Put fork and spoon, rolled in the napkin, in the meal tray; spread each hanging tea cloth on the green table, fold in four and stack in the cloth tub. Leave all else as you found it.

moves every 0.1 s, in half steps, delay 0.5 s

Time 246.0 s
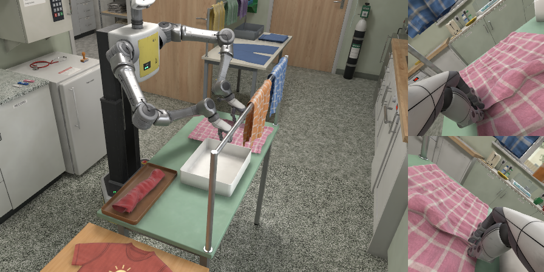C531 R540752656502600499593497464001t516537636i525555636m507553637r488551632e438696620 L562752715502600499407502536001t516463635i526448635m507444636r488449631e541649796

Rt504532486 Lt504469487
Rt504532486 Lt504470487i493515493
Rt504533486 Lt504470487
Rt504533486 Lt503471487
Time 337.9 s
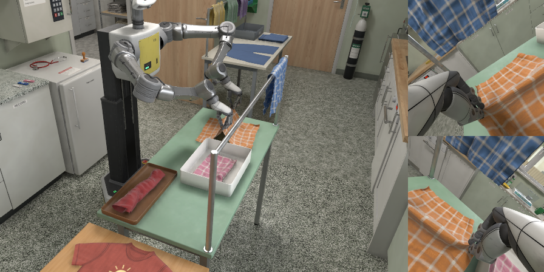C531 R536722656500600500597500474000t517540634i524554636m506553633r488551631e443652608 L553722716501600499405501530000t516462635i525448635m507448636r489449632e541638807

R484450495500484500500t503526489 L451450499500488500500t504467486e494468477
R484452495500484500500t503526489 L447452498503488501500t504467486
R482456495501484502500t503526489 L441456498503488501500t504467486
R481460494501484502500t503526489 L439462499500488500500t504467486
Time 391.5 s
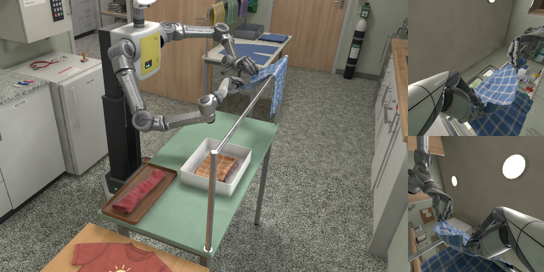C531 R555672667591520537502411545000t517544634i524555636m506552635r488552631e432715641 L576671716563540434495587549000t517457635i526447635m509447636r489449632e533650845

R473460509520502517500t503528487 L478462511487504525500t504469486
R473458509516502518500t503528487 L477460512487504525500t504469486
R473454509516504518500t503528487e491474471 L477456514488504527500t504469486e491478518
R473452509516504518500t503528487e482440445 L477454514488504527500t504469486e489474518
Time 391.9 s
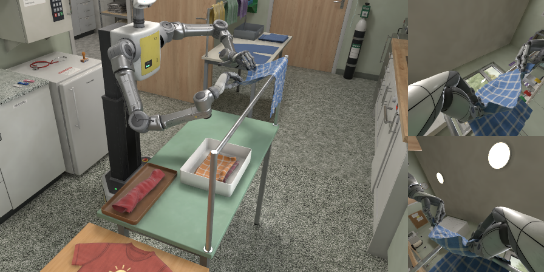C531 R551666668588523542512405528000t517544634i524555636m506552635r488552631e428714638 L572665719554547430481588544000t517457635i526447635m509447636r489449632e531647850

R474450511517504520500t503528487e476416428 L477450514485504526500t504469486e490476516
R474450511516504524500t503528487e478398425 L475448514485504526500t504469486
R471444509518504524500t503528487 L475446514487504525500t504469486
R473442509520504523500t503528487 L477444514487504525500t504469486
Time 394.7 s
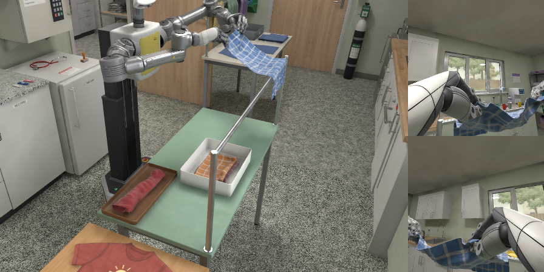C531 R531618675567550554571436471000t518544634i524555636m506551635r488552631e410632605 L553618728508551414430564532000t517457635i526447635m509448636r489449632e517616865

Rt503527487 Lt504470486 B499500500
Rt503527487 Lt504470486 B493499500
Rt503527487 Lt504470486 B481498500
Rt503527487 Lt504470486 B466497500
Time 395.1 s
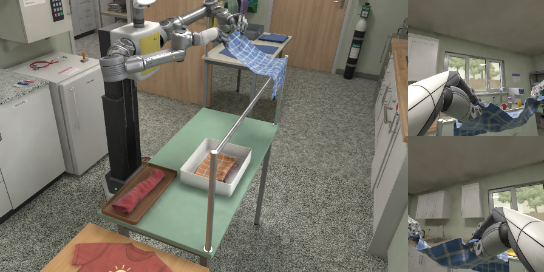C531 R531618675567551554572436471000t518544634i524555636m506551635r488552631e410632605 L553618728508551414430564532000t517457635i526447635m509448636r489449632e517616865

Rt503527487 Lt504470486 B454496500
Rt503527487 Lt504470486 B444494500
Rt503527487 Lt504470486 B438494500
Rt503527487 Lt504470486 B435494500
Rt503527487 Lt504470486 B437494500
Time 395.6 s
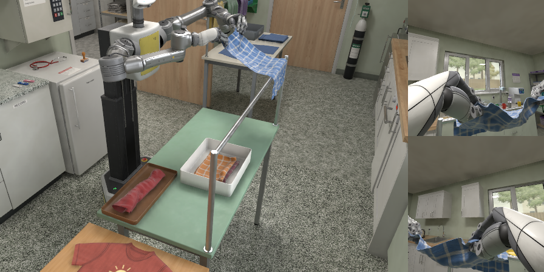C531 R528619676567551554572437471000t518544634i524555636m506551635r488552631e403632607 L550619729507551414430564532000t517457635i526447635m509448636r489449632e510616868

R504502501t503527487 Lt504470486 B442494500
Rt503527487 Lt504470486 B451495500
Rt503527487 Lt504470486 B462496500
Rt503528487 Lt504470486 B475497500
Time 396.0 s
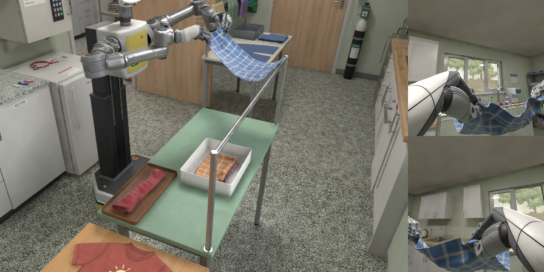C531 R503618684567551554571436471000t518544634i524555636m506551635r488552631e379632614 L525618737508551414430564532000t517457635i526447635m509448636r489449632e486616875

Rt503528487 Lt504470486 B488499500
Rt503527487 L506502500501502502500t504470486
Rt503527487 Lt504470486
Rt503527487 L499498503t504470486
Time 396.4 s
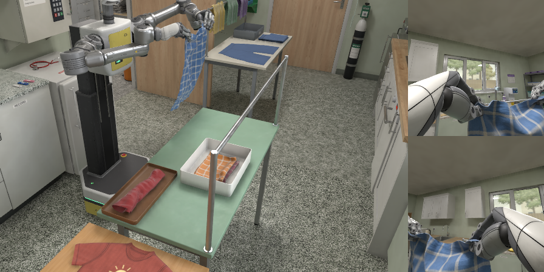C531 R481618691567551554571436471000t518544634i524555636m506551635r488552631e360632620 L504618743508551414430564532000t517457635i526447635m509448636r489449632e467616880

Rt503528487 Lt504470486
Rt503528487 Lt504470486
Rt503527487 Lt504470486
Rt503527487 Lt504470486
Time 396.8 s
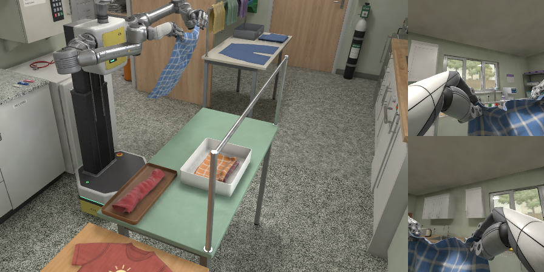C531 R478619692567551554572436471000t518544634i524555636m506551635r488552631e357632621 L501619744507551414430564532000t517457635i526447635m509448636r489449632e464616881

Rt503527487 Lt504470486
Rt503528487 Lt504470486
Rt503528487 Lt504470486
Rt503527487 Lt504470486
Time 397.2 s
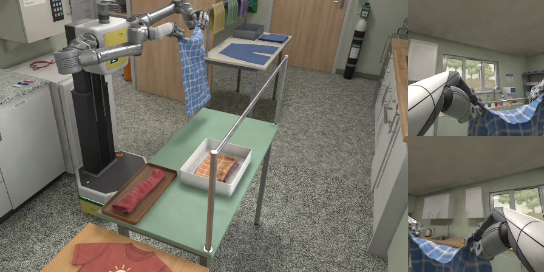C531 R477618692567551554571436471000t518544634i524555636m506551635r488552631e357632621 L500618745507551414430564532000t517457635i526447635m509448636r489449632e464616882

Rt503527487 Lt504470486
Rt503527487 Lt504470486
Rt503528487 Lt504470486
R496500501501500502500t503528487 L496500501501500502500t504470486
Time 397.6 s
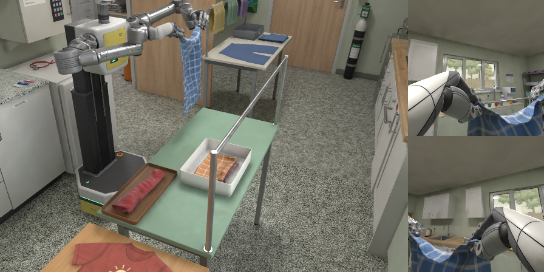C531 R478619692567551554572436471000t518544634i524555636m506551635r488552631e357632621 L501619744507551414430564533000t517457635i526447635m509448636r489449632e464616882

R492502501502500506500t503527487 L492502502502500506500t504470486
R485506501503502510500t503527487 L489506504505498509500t504470486
R481510500504502513500t503527487 L485510507508498512500t504470486
R479516499506502519500t503527487 L481516506509498516500t504470486
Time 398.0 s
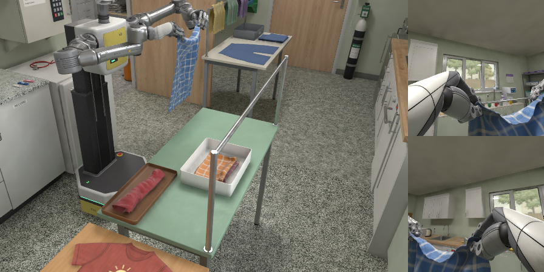C531 R478618692567551554572436471000t518544634i524555636m506551635r488552631e357632621 L500618744507551414430564532000t517457635i526447635m509448636r489449632e464616882

R476524497506504523500t503527487 L479522507511496520500t504470486
R476530497506504525500t503527487 L479530507514496523500t504470486
R478534497507504527500t503527487 L482536508514496525500t504470486
R480538498507504527500t503527488 L484538507514496525500t504470486
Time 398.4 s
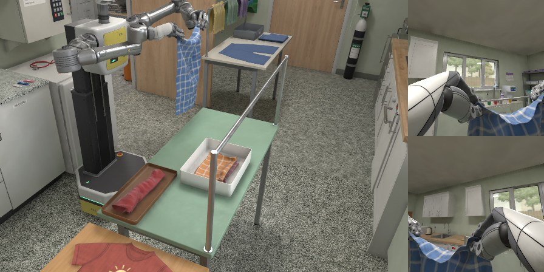C531 R476620692565553555574440470000t518544634i524555636m506551635r488552631e354629622 L499620745505554416427560534000t517457635i526447635m509448636r489449632e462613882

R483542499507504527500t503527488 L485542505516496522500t504470486
R485544501509502527500t503527488 L487544504516496522500t504470486
R489546499507502527500t503527488 L489546504514496523500t504470486e497470484
R491548499506504525500t503527488 L492548502514496523500t504470486e500474481
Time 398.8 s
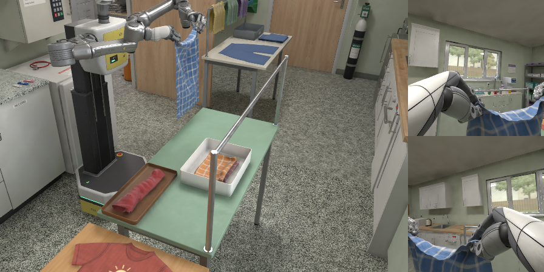C531 R472626691557560556582455466000t518544634i524555636m506551635r488552631e349622622 L495626746498560420419545536000t517457635i526447635m509448636r489449632e459607882

R494550500506504523500t503527488 L496550501513496521500t504470486e506482481
R496556499504502518500t503527488 L498556501509498516500t504470486e515500482
R498560501t503527488 L498564501t504470486
R501568502t503527488 L498570501503500501500t504470486
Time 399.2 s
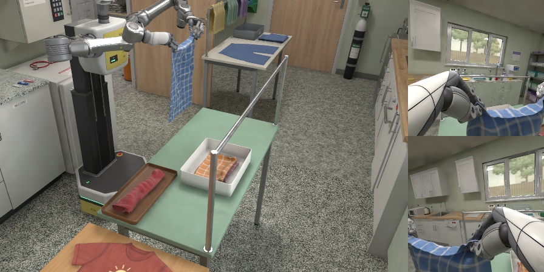C531 R468635691546566559588473462000t518545634i524556636m506551635r488552631e348619623 L492635747489567426411527537000t517456635i526447635m508448636r489449632e458602881

R499572503t503526488e512540492 L499570503t504470486
R498570501501502504500t503526487e513536494 L499568503503498501500t504470486
R498568501502506508500t503526487e517536494 L498568501504496505500t504470486
R503566501502508512500t503526488e526532496 L501566497508492510500t504470486
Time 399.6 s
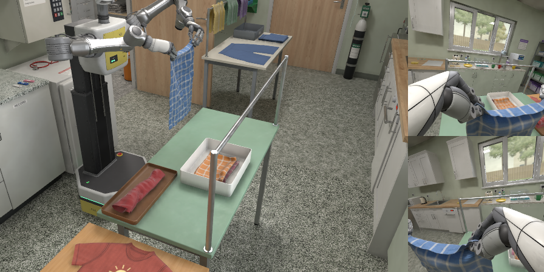C531 R467646691537570561591487459000t518545634i524556636m506551635r488552631e349621623 L492646747482570431408513537000t517456635i526447635m508448636r489449632e460602878

R508562498501512516500t503527488e533526498 L507562496511488515500t504470486
R515560495502514520500t503527488e540518500 L515560493514486517500t504470486
R522558491503516522500t503527488e547514504 L522558491514484517500t504470486
R528556489502516525500t503526488 L528556489514484517500t504470486
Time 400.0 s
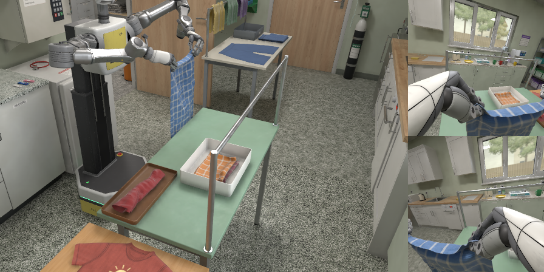C531 R467661691536571561590489459000t518545634i524556636m506551635r488552631e352629621 L492661748482571432408511536000t517456635i526447635m508448636r489449632e465611877

R532556488502516525500t503526488 L532556488514484518500t504470486
R532550489502516520500t503526488 L534550487516484516500t504470486
R532542488502514518500t503526488 L529542486513486515500t504470486
R526532489501510515500t503526488 L523532488509490510500t504470486e516490453
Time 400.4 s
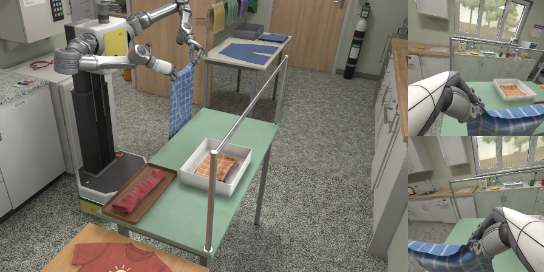C531 R470674690533574559587501451000t518545634i524556636m506551635r488552631e359633621 L494674746480574436404499529000t517456635i526447635m508448636r489449632e471613870

R518522492499508511500t503526488 L518522492507492508500t504470486
R510512497500506506500t503526488 L511512496506494504500t504470486
Rt503526488 Lt504470486
Rt503526488 Lt504470486
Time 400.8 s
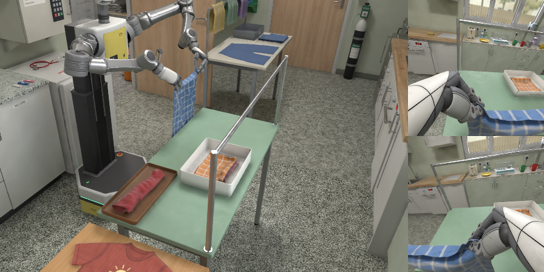C531 R477686687527577558580515442000t518545634i524556636m506551635r488552631e369635623 L501686744477577441403485518000t517456635i526447635m508448636r489449632e476612859

Rt503526488 Lt504470486
Rt503526488 Lt504470486
Rt503526488 Lt504470486
Rt503526488 Lt504470486 B505500500
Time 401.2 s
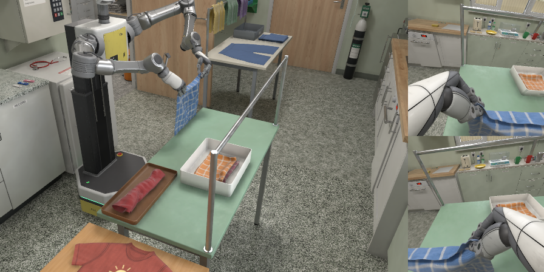C531 R480691685524579557576521438000t518545634i524556636m506551635r488552631e373636624 L505691742476579443403479512000t517456635i526447635m508448636r489449632e477610854

Rt503526488 Lt504470486 B514500500
Rt503526488 Lt504470486 B524500499
Rt503526488 Lt504470486 B533500499
Rt503526488 Lt504470486 B541500499
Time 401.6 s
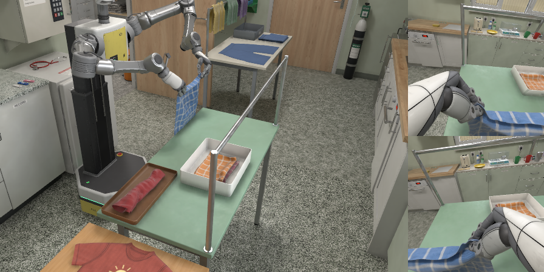C531 R480691685524579557576521438000t518545634i524556636m506551635r488552631e373636624 L505691742476579443403479512000t517456635i526447635m508448636r489449632e477610854

Rt503526488 Lt504470486 B546500499
Rt503526488 Lt504470486 B550499499
Rt503526488 Lt504470486 B551499499
R496496501t503526488 Lt504470486 B550500499
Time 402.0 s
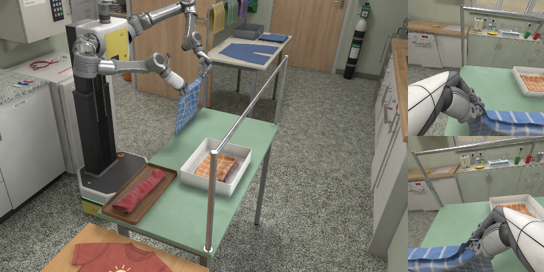C531 R486690683525579556576521438000t518545634i524556636m506551635r488552631e381636621 L510690739476579443403479512000t517456635i526447635m508448636r489449632e485610850

Rt503526488 Lt504470486 B547500499
Rt503526488 Lt504470486 B542500499
Rt503526488 Lt504470486 B535500499
Rt503526488 Lt504470486 B526500499
